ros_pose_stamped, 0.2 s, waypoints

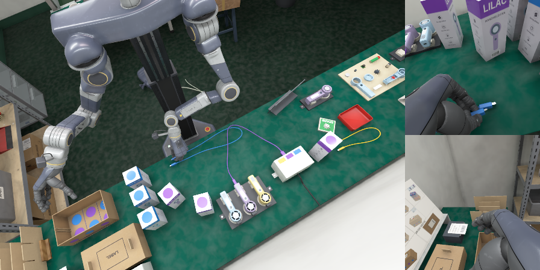R 427 -519 392, 71 -2 -71, -3 -100 0, 93, tips 15 -7 124, 21 101 125, 3 100 125, -13 101 122, -27 98 106. L 303 -115 46, -4 -39 -92, -97 -21 13, 0, tips 16 -37 124, 17 -54 125, 5 -40 110, -10 -41 57, -21 -40 52. Base. Camera 766 -14 1111, -44 7 -90, 39 91 -12
right_pose: {position: {x: 0.4270, y: -0.5188, z: 0.3917}, orientation: {x: 0.924, y: -0.016, z: 0.382, w: 0.005}}
right_gripper: {position: 0.0928}
right_thumb: {thumb_x: 0.0151, thumb_y: -0.0072, thumb_z: 0.1241}
right_index: {index_x: 0.0210, index_y: 0.1007, index_z: 0.1252}
right_middle: {middle_x: 0.0035, middle_y: 0.1005, middle_z: 0.1254}
right_ring: {ring_x: -0.0125, ring_y: 0.1007, ring_z: 0.1216}
right_little: {little_x: -0.0273, little_y: 0.0980, little_z: 0.1056}
left_pose: {position: {x: 0.3035, y: -0.1154, z: 0.0462}, orientation: {x: 0.770, y: -0.606, z: 0.107, w: 0.167}}
left_gripper: {position: 0.0000}
left_thumb: {thumb_x: 0.0160, thumb_y: -0.0366, thumb_z: 0.1239}
left_index: {index_x: 0.0167, index_y: -0.0540, index_z: 0.1249}
left_middle: {middle_x: 0.0050, middle_y: -0.0401, middle_z: 0.1104}
left_ring: {ring_x: -0.0097, ring_y: -0.0409, ring_z: 0.0575}
left_little: {little_x: -0.0214, little_y: -0.0404, little_z: 0.0523}
base: {forward: 0.0000, left: 0.0000, turn_left: 0.000}

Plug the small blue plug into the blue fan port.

right_pose: {position: {x: 0.4271, y: -0.5189, z: 0.3915}, orientation: {x: 0.924, y: -0.016, z: 0.382, w: 0.006}}
right_gripper: {position: 0.0929}
right_thumb: {thumb_x: 0.0152, thumb_y: -0.0074, thumb_z: 0.1241}
right_index: {index_x: 0.0209, index_y: 0.1008, index_z: 0.1252}
right_middle: {middle_x: 0.0035, middle_y: 0.1008, middle_z: 0.1254}
right_little: {little_x: -0.0278, little_y: 0.1007, little_z: 0.1045}
left_pose: {position: {x: 0.3195, y: -0.0981, z: 0.0510}, orientation: {x: 0.808, y: -0.547, z: 0.088, w: 0.202}}
left_thumb: {thumb_x: 0.0173, thumb_y: -0.0529, thumb_z: 0.1179}
left_index: {index_x: 0.0193, index_y: -0.0383, index_z: 0.1180}
left_middle: {middle_x: 0.0050, middle_y: -0.0415, middle_z: 0.1117}
left_ring: {ring_x: -0.0097, ring_y: -0.0405, ring_z: 0.0575}
left_little: {little_x: -0.0211, little_y: -0.0404, little_z: 0.0522}
